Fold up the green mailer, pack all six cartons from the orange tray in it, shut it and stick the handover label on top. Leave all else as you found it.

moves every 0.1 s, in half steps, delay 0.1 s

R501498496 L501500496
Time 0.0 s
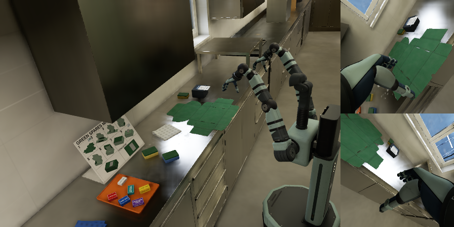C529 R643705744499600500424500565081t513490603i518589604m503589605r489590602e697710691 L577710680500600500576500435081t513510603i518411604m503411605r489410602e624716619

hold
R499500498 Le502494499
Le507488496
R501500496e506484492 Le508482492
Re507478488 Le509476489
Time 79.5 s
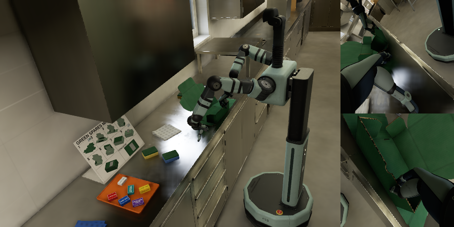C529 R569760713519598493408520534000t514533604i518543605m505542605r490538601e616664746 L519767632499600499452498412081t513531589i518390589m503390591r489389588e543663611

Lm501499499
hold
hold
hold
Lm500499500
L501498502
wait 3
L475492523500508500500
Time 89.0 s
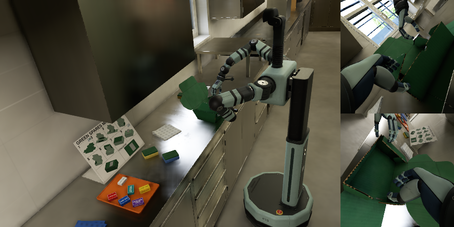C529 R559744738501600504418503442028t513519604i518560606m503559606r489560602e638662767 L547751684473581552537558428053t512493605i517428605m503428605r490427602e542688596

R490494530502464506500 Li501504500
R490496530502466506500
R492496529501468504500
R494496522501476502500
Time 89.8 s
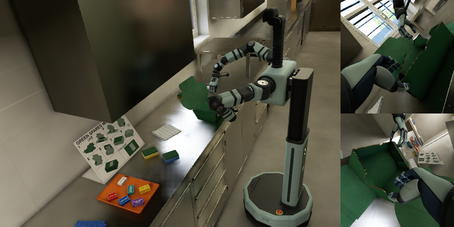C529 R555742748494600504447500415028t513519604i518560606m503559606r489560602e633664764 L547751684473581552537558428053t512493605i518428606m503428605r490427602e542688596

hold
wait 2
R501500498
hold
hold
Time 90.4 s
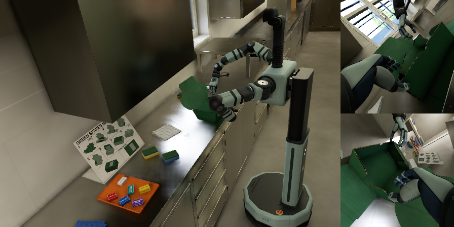C529 R555742748494600504447500415028t513519604i518560606m503559606r489560602e633664764 L547751684473581552537558428053t512493605i518428606m503428605r490427602e542688596

R502498499 Li500504499
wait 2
R502530501500498500500
R503560503e482544503
R503556503e485544504 Li501504501
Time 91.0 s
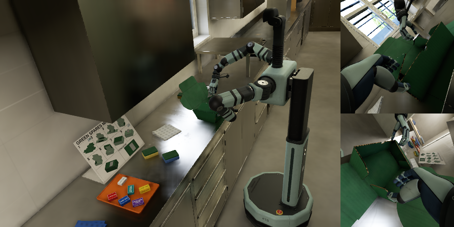C529 R555747748494600504448500415028t513519604i518560606m503559606r489560602e632666764 L547751684473581551537558428052t512493605i517429605m503428605r490427602e542688596

R503538503
R502518501
R504504499
Li500503500
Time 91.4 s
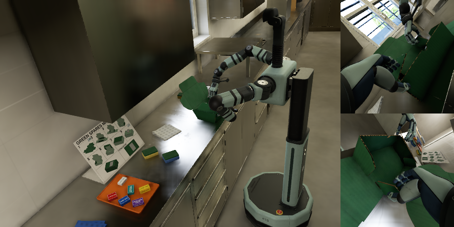C529 R554754749494600504448500415028t513519604i518560606m503559606r489560602e630672765 L547751684473581552537558428052t512493605i518429605m503428605r490427602e542688596

Rt500501501i500497500m500498500r500498500
Rt500505501i500493500m500494500r500495500 Li500503500
Rt500505500
Rt500506500i500493500m500494500r500495500
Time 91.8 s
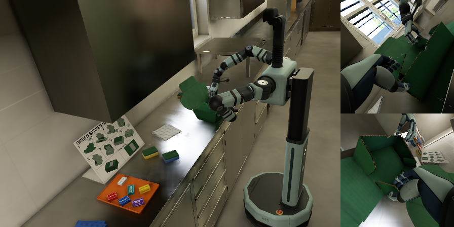C529 R555754749494600504448500415022t513521605i518556606m503556606r489557602e631672765 L547751684473581552537558428052t512493605i518429605m503428605r490427602e542688596

Rt500506500i500493500m500494500r500495500
Rt500505500i500493500m500494500r500495500 Li500502500
Rt500506499i500493499m500494499r500495500
Rt500506499i500493499m500494499r500495500
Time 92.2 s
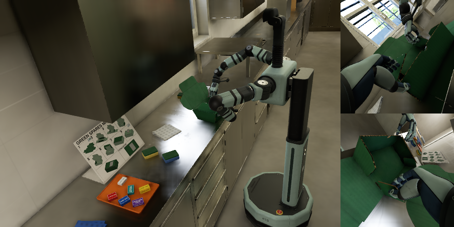C529 R555754749494600504448500415008t513528605i518548606m503549606r489552602e631672765 L547751684473581552537558428052t512493605i518429605m503428605r490427602e542688596

R502500499t500505500m500494500r500495500
Rt500502500r500495500
Rt501513494i499492496m500498498r500493500
Rt504528485i498485492m501494495r500493500
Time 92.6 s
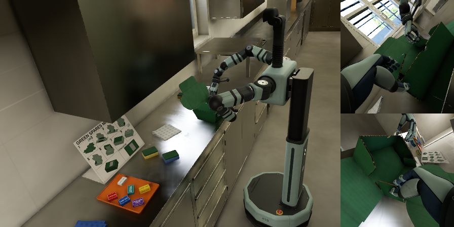C529 R554754749494600504448500415001t513530605i518543606m503544606r489546602e630672765 L547751684473581552537558428052t512493605i518429605m503428605r490427602e542688596

Rt506537475i498479487m501491493
R502502501t506535478r501492496 Li501502500
R502504501t505535478i497478488m500490495r502491495
hold
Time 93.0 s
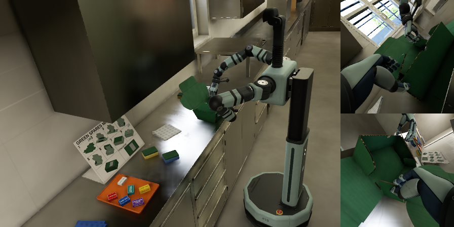C529 R554754749494600504448500415000t513533603i518543605m505543604r488543603e630672765 L547751684473581552537558427053t512493605i518428605m503428605r490427602e542688596

Rr502492496 Li500502500
R505504503i498478487m500491495
hold
hold
hold
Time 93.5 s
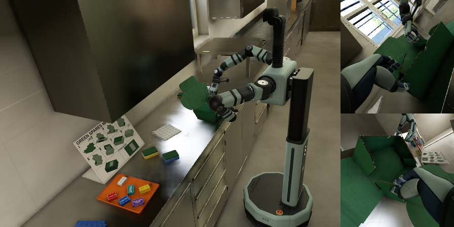C529 R554754748494600504448500415000t513533604i517542605m506543604r489542603e630672765 L547751684473582551537558427053t512493605i518428605m503428605r490427602e542688596

R514510492506504507500
R524516481510506514500
R530520479511508518500
R528524480511508518500
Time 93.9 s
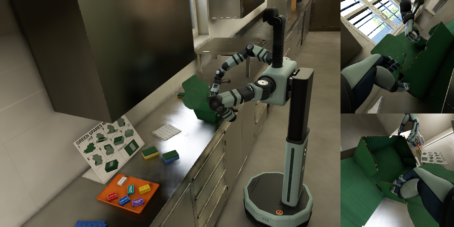C529 R556756746489599508446501416000t513533604i518542605m507542604r489541602e633671767 L547751684473581552537558427053t512493605i518428605m503428605r490427602e542688596

R528528480511508518500
R524528481509508516500 Li500503500
R516518489505504509500
R509510495 Li499503500
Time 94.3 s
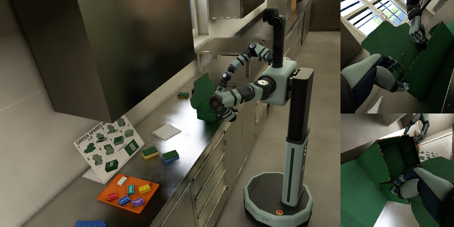C529 R560760742475595517442500419000t513533604i517542605m507542603r489541602e639671770 L547751684473582551537558427053t512493605i518428605m503428605r490427602e542688596

R508506498
hold
Li500503500
L501500502t500498500m500501500r500502500
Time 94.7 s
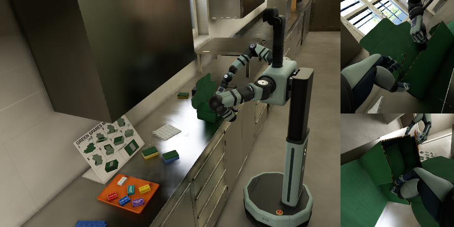C529 R561760741474595519442500419000t513533604i517542605m507542603r489541601e639671770 L547751684473582551537558427053t512493605i517428605m503428605r490427602e542688596

L496504516495502497500t500496500
Rt506536477m498491495 L491506527488504495500t501489499i500506500m500504499r500503500
L492508525478498489500t501482498i500510499m500506499r500506500
Rm499493496 L495508512473492487500t501485498i500508499m500505499
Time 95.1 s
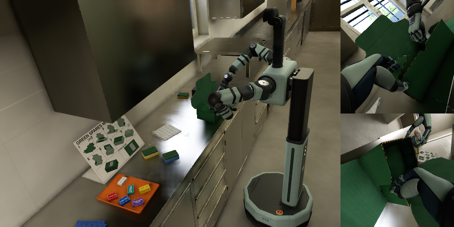C529 R561760741474595519442500419000t513533603i517543605m503541603r489539601e639671770 L546752687477585547538552424045t513489604i517431605m503431605r490430602e541683600

Ri498476486m502498499 L498502501474500489500t500495500i500502500m500499500r500501500
L498500494479510491500t499511501i500491501m500493501r500492500
Rm500494498 L498500492483514492500t499519501i501485501m500490501r500488500
L498502492484516494500t499519500m500490501r500490500
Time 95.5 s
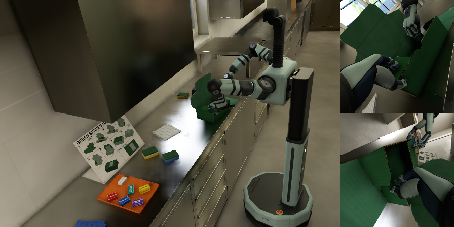C529 R561760742474595518442500419000t514534603i517544606m504543604r489540601e639671770 L545752687485593532539536415042t513485604i517432605m503429605r490429602e542667607

L498502494484516494500t500511500m500492501
L498500494483516492500t500502500i500501500m500498501r500501500e514462515
Rt504534478i498475485m501495497 L495500497488524495500i500501500m500499500r500501500
L490500501496534499500m500501500
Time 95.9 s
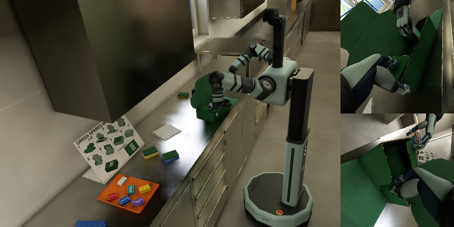C529 R561760741474595518442500419000t514534603i517544606m503542604r489539601e639671770 L545752686492597523529524408064t512499605i518424606m503421605r490423602e546657610

L488502503499540498500m500501500
L488502503499540498500m500502501
Rm500494497 L489502505500538500500
L490502507500538500500i500501500m500502500r500501500
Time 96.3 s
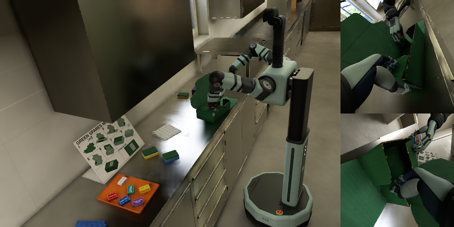C529 R561760741474595518442500419000t514534603i517544605m504542604r489539601e640671770 L542753686500597523502523403062t512498605i518424606m503422605r490423602e546656609

L492502508504538499500t500496500i500504500m500504500r500505500
L496504509506536498500m500505500
L498504509505534496500t500496500i500504500m500505500r500505500
L498504509505536496500t500496500i500504500m500505500r500503500
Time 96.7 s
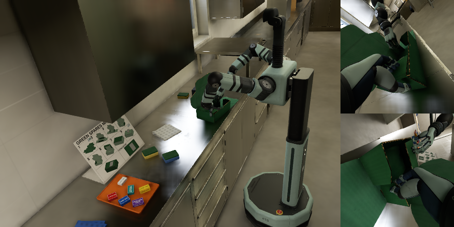C529 R561760741474595518442500419000t514534603i517544605m504542604r489539601e640671771 L540753687507597525476526406055t512495605i518427606m503426605r490428602e544658613

L498504509508534498500t500499500i499500500m501500500
L498504509508534498500t501489500i500506500m500503500
L499504511507534496500t501477496i500513498m500507499
L499506513504534499500t502474495i500515498m500509499r500501500
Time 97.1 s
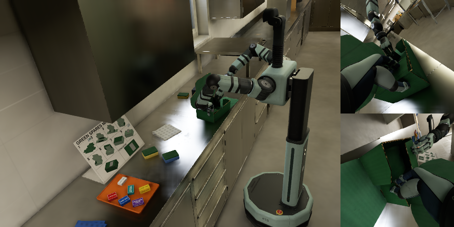C529 R561760741474595518442500419000t514534603i517544605m504542604r489539601e640671771 L539753689515595526454530417046t513489605i518431606m503429605r490430602e542663617

L502516514491522507500t499503500i500498500m500501501
Rt502527486i498480489m500496498r501498499 L504526515481510516500t498506500i500497500m500501501r500504500
R506500500t500510496i500492497m500499499r500501500 L505538511480508518500t497508501i500495501
R506496498t499500500i500500499m500501500r500502501 L501544504483512515500t499495500i500503500r500501500
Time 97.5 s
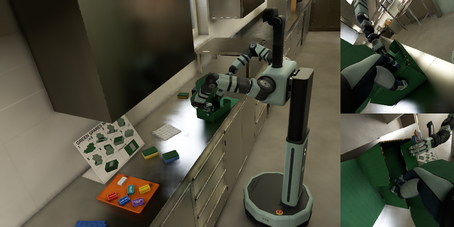C529 R561760742474595519441500419000t514534603i518544606m504541604r490538600e640671771 L538757691512598516441520422041t513487604i518434605m503433605r490432602e542665626

R501496498t499499500i499500500m500501500 L496540495492512508500t500490499i500505500r500503500
Ri499501500m500501500r500501500 L493534490497514503500t501490499r500506500
Rt500500499m500501500r499502500 L492528488493516506500t501492499i500505500m500502500r500507500
Rt500498499i500502499m500503500r499504500 L493520491489516513500t500495499i500507499m500503499r500506500
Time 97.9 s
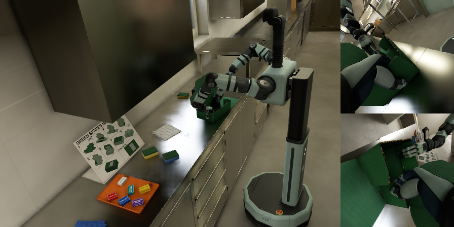C529 R561760742475595518442500419001t514531604i517546606m504543604r490540601e640671771 L537765690508599508432511427032t513480604i518436605m503435605r490437602e542668634

Rt499493500i500509500m500508501r499509500 L497510497491510511500t500493499
Rt499488501i500513499m500511501r499514501 Lt500492498i500506499m500503499r500503500
R502498499t499489501m500512501r500511501 L501502498t501491498i500506499m500503500
Rt499494501r501510501 Lt501490498i500507499m500503500
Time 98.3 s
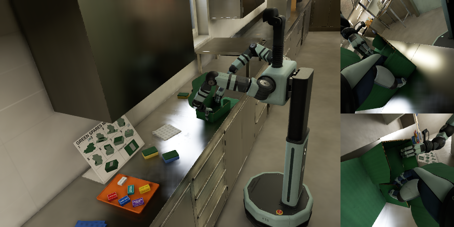C529 R561760742475595518442500419018t513524604i517555605m504552605r488550601e640671770 L536767689503600502428503431026t513477604i518439605m503438604r490441602e543667638

Ri501502500r501507500 Lt501489498i499508499r500503499
Lt501488497i499509499m500503500
Lt501487496i499511498m500504499
Lt501485496i500511498
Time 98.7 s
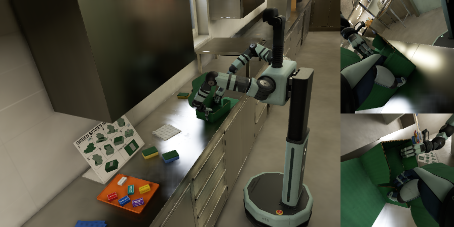C529 R561760741475595518442500419027t512519605i518559605m504558605r489559602e640671770 L535767689503600502428504431024t513476604i517440605m503440605r490442602e543667638

Lt501484495i500512497m500504499
Lt501483494i500512497
Lt501482494i500513497m500504499
Lt501481493i500513497m500504499r500503500
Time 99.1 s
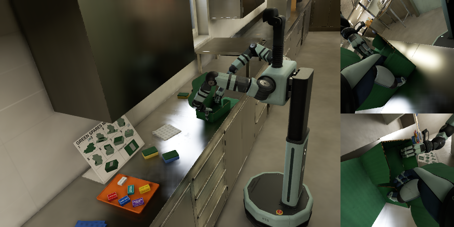C529 R561760742475595518442500419027t512519605i518559605m504558605r489559602e640671770 L535767689503600502428504431022t513475604i518441605m503441604r490443602e543667638

Lt501480493i499514497m500505499
Lt502479492i499515497
Lt502478491i499515496r500504499
Lt502476491i500515496m500505499
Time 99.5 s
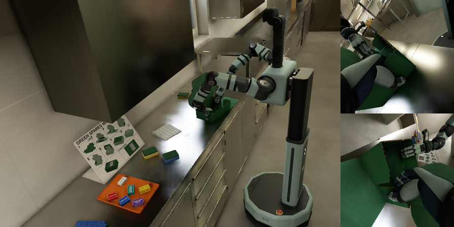C529 R561760741475595518442500419027t512519605i518559605m504558605r489559602e640671770 L535767689503600502428503431020t513475603i517442605m503442604r490444602e543667638

Lt502475490i500516495m500505498
Lt502474489m501506498r500503499
Lt503474489i499517495m501506498r500503499
hold
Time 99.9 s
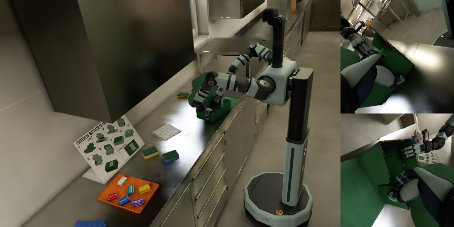C529 R561760741475595518442500419027t512519605i518559605m504558605r489559602e640671770 L535768689503600502428503431011t512469602i518445604m504445603r490446601e543667638

Lt503479490i499515495m500505499r500502500
Lt503478489i499517494m500505499r500502500
Lt503477488i499518493m500506499
Lt504475486i500519492m500507498r500502500
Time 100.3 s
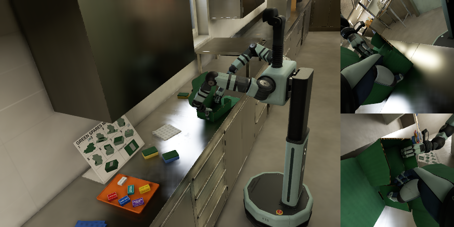C529 R561760742475595518442500419027t512519605i518559605m504558605r489559602e640671771 L535768689503600502428503431004t513465602i517449605m504449603r490449601e543667638

Lt504474485i501520491r500503499
Lt505472484m500508497
Lt504471483i496520491
R509476493t500497499i500503500m499504500r500503500 L502502499t505470482i501521491
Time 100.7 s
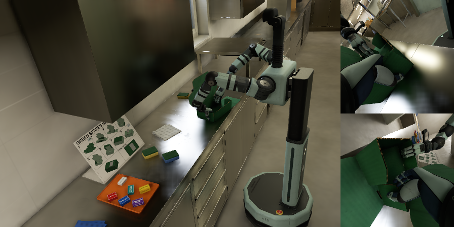C529 R561760742475595518442500419027t512519605i518559605m504558605r489559602e640671771 L535768689503600502428503431003t512466602i514450604m504450604r489450601e543667638

R517436487t500494499i500506500m499507500r500507500 L502508499
R528420490t500498500i500503500m500503500r500503500e538454504 L504514499t505469480i499522489m500508496
R538436504t500496500i500504500m500504500r500504500e548466509 L503518497
R547462528499502496500t500494500i500506500m500506500r500505500e553480512 L503522497
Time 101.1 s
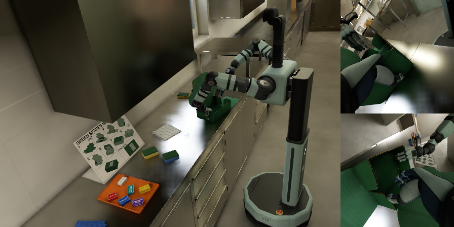C529 R566747740474595518442500419035t512516604i518563605m503563605r489564602e645663771 L535768689502600503428504431003t513466602i517450605m503450603r490451601e543668639

R556488553495504489500t500491500i500509500m500510500r500509500e556492516
R564502565492504486500t500489500i500511500m500511500r500511500e559500517 L504522499t502483492i500511496m501504499
R564506567494506485500t500488500i500511500m500511500r500511500e556504514 L504526499t500499500i501500500m500500501r500499500
R565504569493506483500t501488500i499511500m500511500r500511500 L501528498t500501500i500499500m500499500
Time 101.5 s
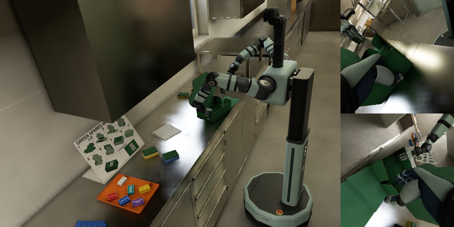C529 R579744751482597515439501421055t512506604i518573605m503573605r489574602e658661774 L535768689502600503428504431004t513467602i516450604m503451603r490451600e543668639

R564504567493506483500t501488500i499511500m500511500r500511500 Lr500498500
R562502566493506483500t500489499i500508500m500512500r500511500 Li500498500m500498500
R562502566493506483500t500489497i500510497m500512498r500511498 Lm500499500r500500501
R562504568494506485500t500489495i500510495m500512496r500511496 L500516494t499503501i501500501m500500502r500500502
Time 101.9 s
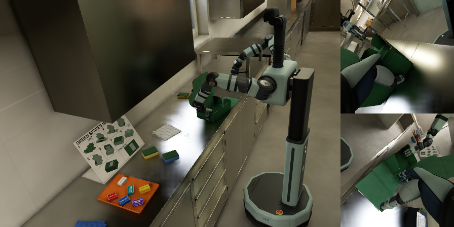C529 R594745766495599510436504423081t513492604i518587605m503588605r489588602e669661776 L536769690502600503428504431008t513470603i516449604m503449603r490449600e543669639

R562504566494504485500t500489494i500514492m500511494r500512494 L500504494i501501501m500502502r500502502
R556520561496504485500t499488493i500514491m500511492r500511493 L500500494i501502501r500503501
R546548554503502489500t498488492i500514491m500511492r500510493e496520507 Li500504500m500504500r500505500
R539566545510500491500t500489491i500512490m500511491r500511491 Li500499500m500505500r500506500
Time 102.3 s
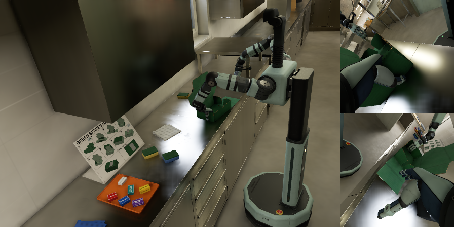C529 R608749780505600506434508425081t512478597i517600599m503601598r489601595e675662776 L536769690503600502428504431010t513473604i518449606m503450605r490451602e543668639

R535568542512500490500 Lt501493498i500505498m501502499r500504500
R526552532509500493500 Lt502478492i499512495m501505497
R515530517505500496500 Lt505466482i499520491m501509495r501506497
R505512505 Lt505465479i499520490m500511494
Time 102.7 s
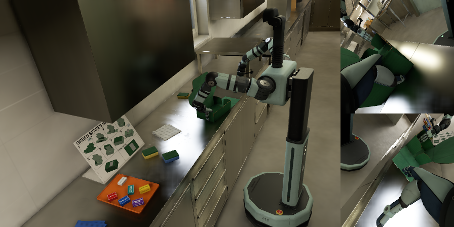C529 R615762789511599512435516426081t512469590i518610590m503610591r489611588e672667778 L536769689503600502428504431005t513470604i517452604m504453605r489455603e543668639

R502502499 Lt505465479i499521489r501508496
Lm501511494
hold
Lm502510495
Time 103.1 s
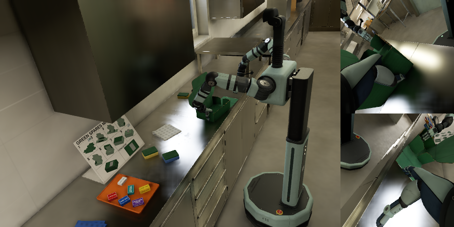C529 R615763790511599513435517426081t512469589i518610590m503610591r489611588e672667778 L536769689502600502428503431003t514469604i518453604m503454604r489456602e543668639

hold
hold
R498498494
hold
hold
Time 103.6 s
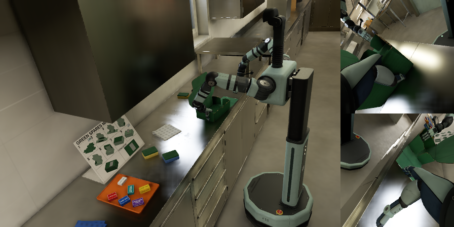C529 R615763789511599513435517426081t512469589i518610590m503610591r489611588e672667778 L536769689502600502428503431003t514469604i518453604m503454604r489456602e543668639

hold
R487508499500498500500 L501502496510500491500
R475516501500494500500 L498502494520500484500
R469520502500494500500 L496502493526500480500
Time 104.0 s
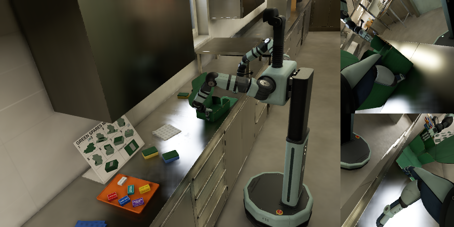C529 R614764789511599513435517426081t512469589i518610590m503610591r489611588e670668778 L536769689505600505428507431003t514469604i518453604m503455604r489457602e542670637

R471518500500494500500 L496502493525500478500
R485512500 L496502493525500478500
R495502497 L498504494524500481500
R492498486 L500502494t503465478i498521489m501509495
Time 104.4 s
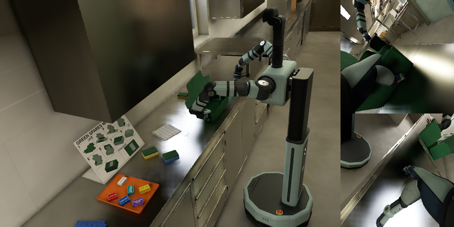C529 R608768790511599513438517423081t512469589i518610590m503610591r489611588e663671778 L535769689519595523430530435003t514469604i518453604m503455604r489457602e539681628

R483496476 L501502498505500496500
R479498470
R479498470 L504502499498498501500
R489498482 L504502501488498508500
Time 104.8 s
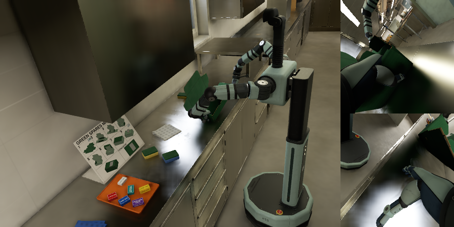C529 R605767786511599513438517423081t512469589i518610590m503610591r489611588e661670778 L535769688523593529431537437003t514469603i517453605m504454604r489457602e538686625

L507500502478500517500
R502500499 L507500504473500522500
L507500504471500523500t502466479
R498496494493500506500 L507500502473500522500
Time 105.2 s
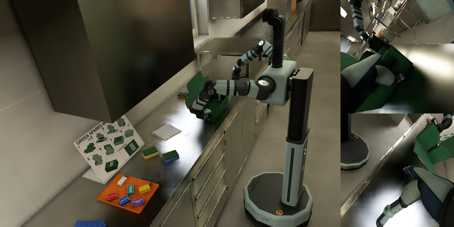C529 R603767784511599513438517423081t512469589i518610590m503610591r489611588e660670778 L535769689513598516429521433003t514469603i517453605m504454604r489457602e540676632

R495494489487500512500 L504502501474500520500
R495492489485500513500 L503508497483500513500
R495492491485500513500 L501516496
R493496491
